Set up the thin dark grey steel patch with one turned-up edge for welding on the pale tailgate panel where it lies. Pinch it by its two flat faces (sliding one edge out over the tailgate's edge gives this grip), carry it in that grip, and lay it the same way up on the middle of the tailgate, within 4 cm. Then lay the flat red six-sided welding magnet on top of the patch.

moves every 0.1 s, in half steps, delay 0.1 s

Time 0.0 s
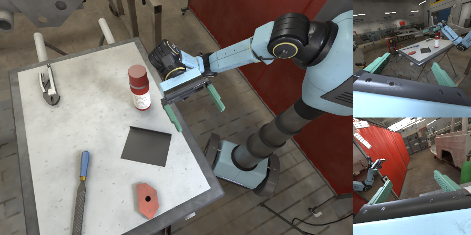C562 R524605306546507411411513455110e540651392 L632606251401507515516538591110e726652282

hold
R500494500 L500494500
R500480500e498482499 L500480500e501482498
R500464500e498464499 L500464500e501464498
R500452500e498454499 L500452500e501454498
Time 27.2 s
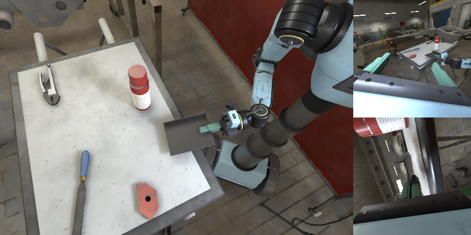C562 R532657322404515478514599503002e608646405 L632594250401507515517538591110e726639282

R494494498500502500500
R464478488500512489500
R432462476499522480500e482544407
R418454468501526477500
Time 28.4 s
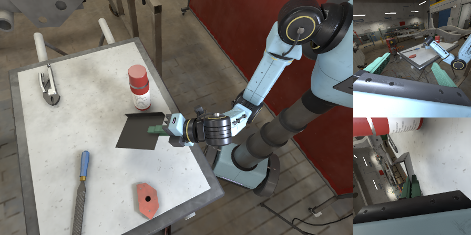C562 R487640314417552522550586486002e579655346 L632594250401507515516538591110e726639282

R399510534502528501500
R400516541501526503500
R403518544502526505500
R409522542502524505500
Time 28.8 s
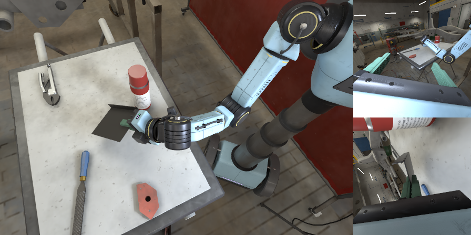C562 R465643321424553539547585476002e563649339 L632594250401507515516538591110e726639282

R417522536502522505500
R440530528502516505500
R463536518502510505500
R484532509
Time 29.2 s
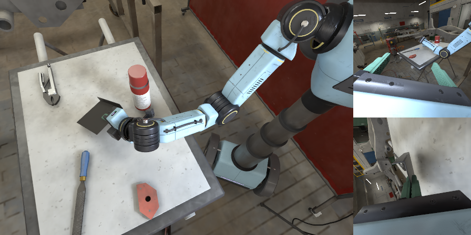C562 R450649328430551550542586470002e550642338 L632594250401507515517538591110e726639282

R495522502
R500512500
hold
hold
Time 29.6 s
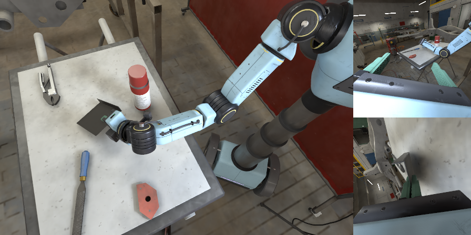C562 R448653329430550551541586470002e549642339 L632594250401507515517538591110e726639282

hold
R503512499499500497521
R506524496496500494540
R508530495495500492535
R508528495495500492527
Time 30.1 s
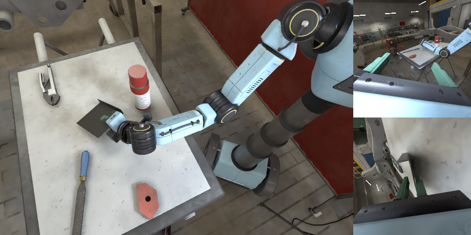C562 R448656329431553550542585469025e550642338 L632594250401507515517538591110e726639282

R514522491496500494500
R524512483497500497500
R530504479
R530500479
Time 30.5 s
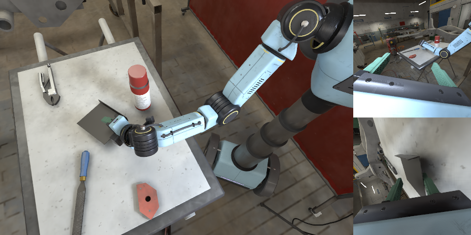C562 R452661327434557548546582466052e552643337 L632594251401507515517538591110e726639282

R530498479
R529498481
R518500488
hold
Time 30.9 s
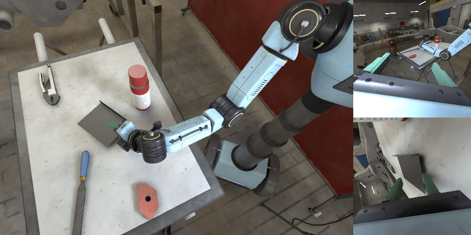C562 R458660322434557548546582466052e556645336 L632594251401507515517538591110e726639282

hold
hold
R512466492509492493506
R522434483520482486511
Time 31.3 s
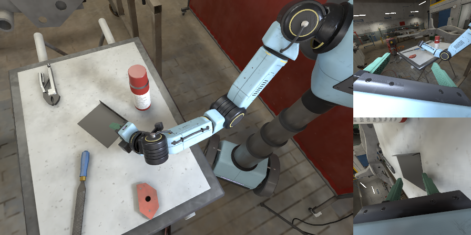C562 R458661322434557548546582466052e556645335 L632594251401507515517538591110e726639282

R526436472523478485500
R526460467524478483505
R526478461525480484500
R526488456525480484504
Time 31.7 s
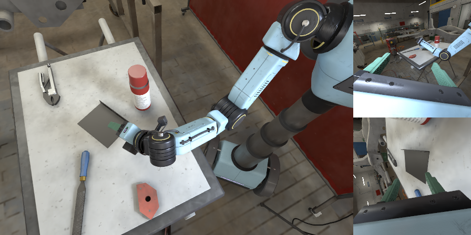C562 R464649316433557547559580487068e556643333 L632594251401507515517538591110e726639282

R527496453524478483500
R527498453523478485504
R528500451523478485500
R528504451524480483504
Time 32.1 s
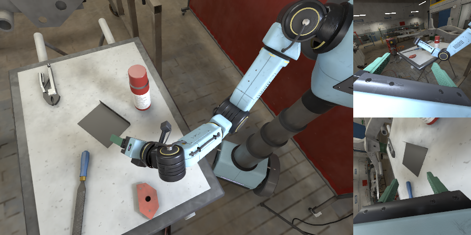C562 R469647306432557547568573511076e558642329 L632594250401507515517538591110e726639282

R528504451524480483500
R528504451524478483504
R528506451524478483500
R528506451523478485505
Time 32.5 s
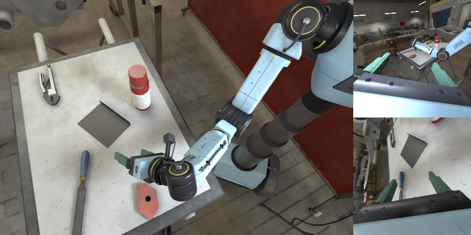C562 R475648296432557546573560534084e559640325 L632594250401507515517538591110e726639282

R528508449523478485500
R528508449524478483504
R528506449524478483500
R528506451524478483504
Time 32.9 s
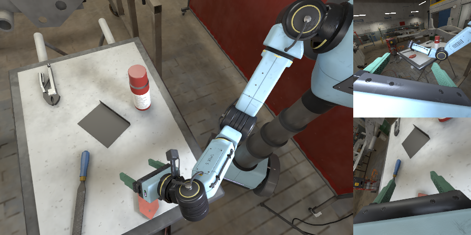C562 R481650285431557545572543555093e560637320 L632594250401507515516538591110e726639282

R528508451523478485500
R527508448523480485504
R528508449524480483500
R528506449524478483504
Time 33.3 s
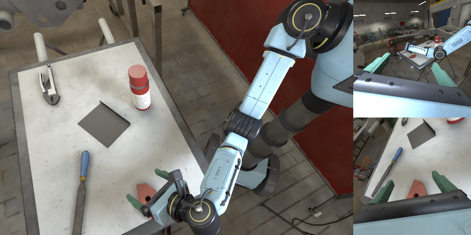C562 R487651274431557544566524572101e561632314 L632594251401507515516538591110e726639282

R528508449524478483500
R525506452521480485500
R515504472514486491500
R505502491
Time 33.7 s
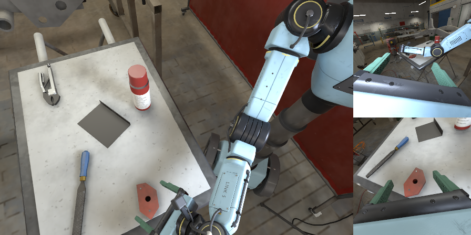C562 R493653263431558544555503583105e562624306 L632594251401507515516538591110e726639282

hold
hold
R492520505
R481542510498500499497
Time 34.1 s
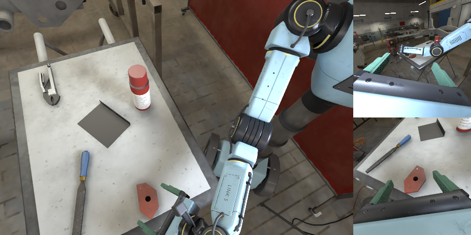C562 R493653262431558543553500585105e563624306 L632594251401507515517538591110e726639282

R475552516
R477548515
R485538511
R492526505
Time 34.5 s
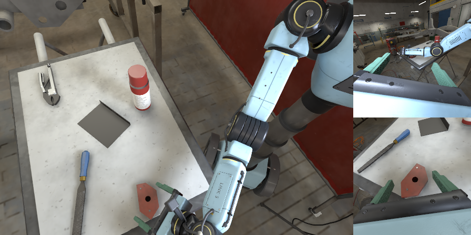C562 R489662265431559543553500585102e560624308 L632594251401507515517538591110e726639282

hold
hold
R500500500
R500502500500500500460
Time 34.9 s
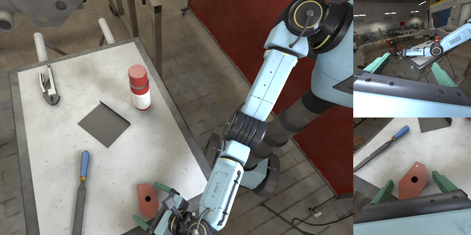C562 R488666265431559543553500585102e560624308 L632594251401507515517538591110e726639282

R500502500500500500460
R500500500500500500460
R500498500500500500460
R500500500500500500490
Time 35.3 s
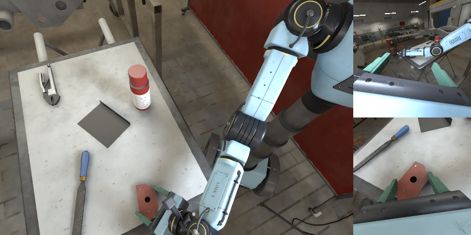C562 R488666265431559543553500585077e560624308 L632594251401507515517538591110e726639282

R500500500500500500490
R500500500500500500490
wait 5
R500474500
R500450500
R500438500
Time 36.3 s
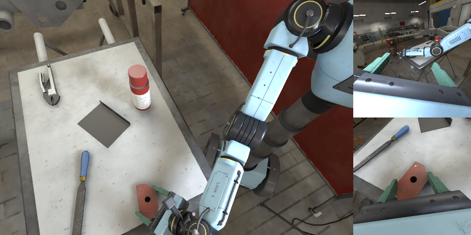C562 R488664265431559543553500585077e560625308 L632594250401507515517538591110e726639282

R502442501
R500462500
hold
R500498500
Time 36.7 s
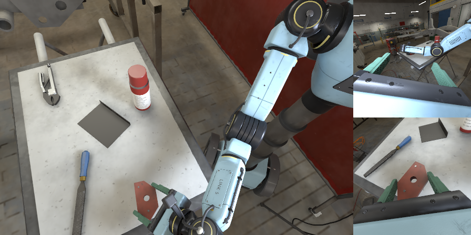C562 R488653265431559542553500585077e560625308 L632594250401507515517538591110e726639282

hold
R496496505
R473492537500502500500
R447486570
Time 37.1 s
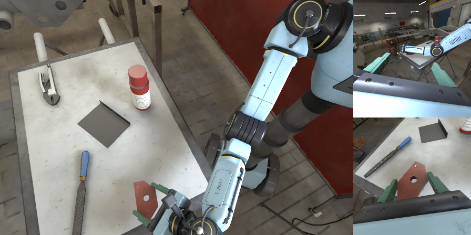C562 R487653265431559543553500585077e560625309 L632594250401507515517538591110e726639282

R432482587500504500500
R431482589501504503500
R434484588501504503500
R434488588e471520547
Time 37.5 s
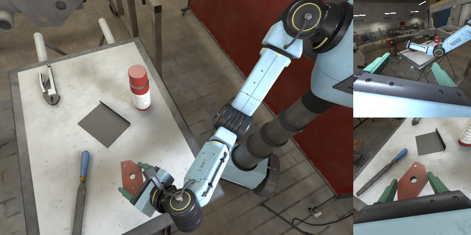C562 R475650282432559544555501584077e553632319 L632594251401507515517538591110e726639282

R431494589502504501500
R433502590
R434506588
R432510585500502500500
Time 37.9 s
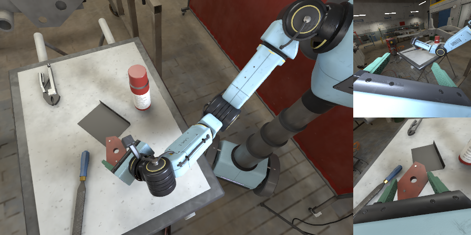C562 R460649302433558546557500582077e546636330 L632594251401507515517538591110e726639282

R434514586500504500500
R437520585
R442524576500502500500
R452530563
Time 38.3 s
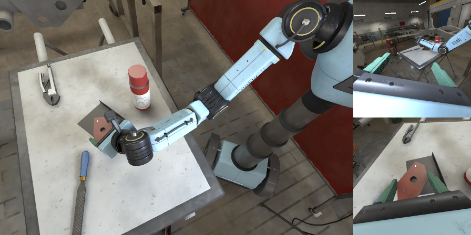C562 R446653320434559547558500581077e540636340 L632594250401507515517538591110e726639282

R473544537
R490554513
R500544500
R503528499
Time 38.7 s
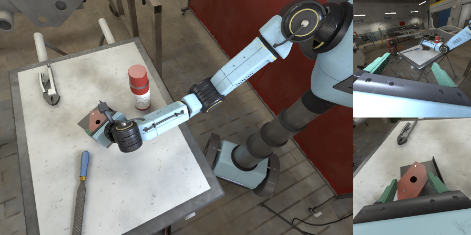C562 R439662329434559547559500581077e537636345 L632594251401507515517538591110e726639282

hold
hold
hold
hold
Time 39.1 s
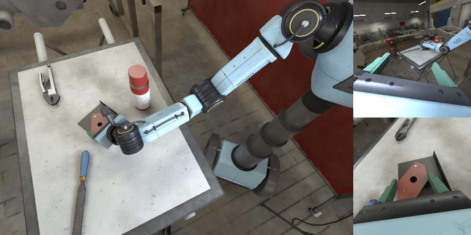C562 R439665329434559547559501581077e537637346 L632594251401507515517538591110e726639282

R500502500500500500512
hold
hold
hold
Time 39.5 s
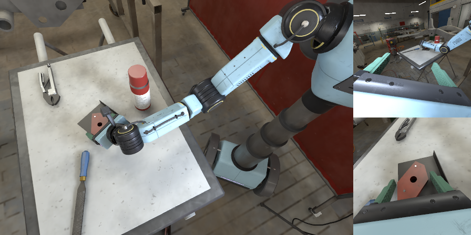C562 R439665329434559547559501581089e537637346 L632594250401507515517538591110e726639282

R501486498
R504462495
R512442492
R518436488500500500503
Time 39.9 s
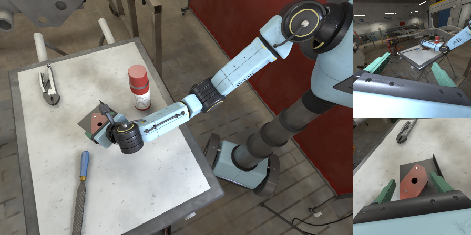C562 R440660328434559547559501581089e537636345 L632594250401507515517538591110e726639282

R526434482500502500505e507500481
R533430476
R541430471502500501503
R541430471502500501500
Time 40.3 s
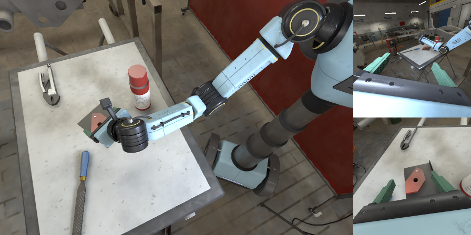C562 R446646324434559547559501581097e538637343 L632594250401507515517538591110e726639282

R532448478
R515474489
hold
hold
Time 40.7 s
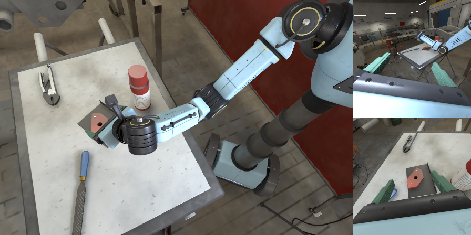C562 R452637320434558548559500581097e539636339 L632594250401507515517538591110e726639282

hold
hold
hold
hold
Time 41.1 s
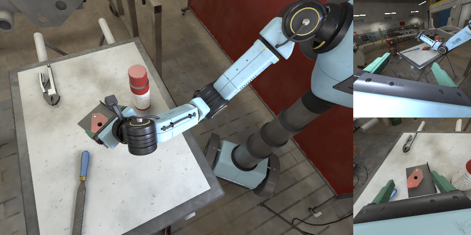C562 R452637320434558548559500581097e539636339 L632594250401507515517538591110e726639282

hold
hold
hold
hold
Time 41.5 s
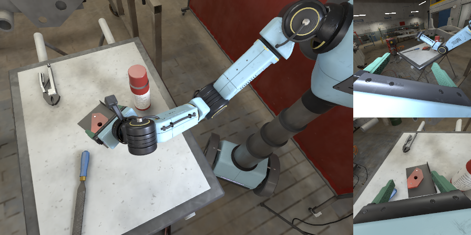C562 R452637320434558548559500581097e539636339 L632594251401507515517538591110e726639282

done
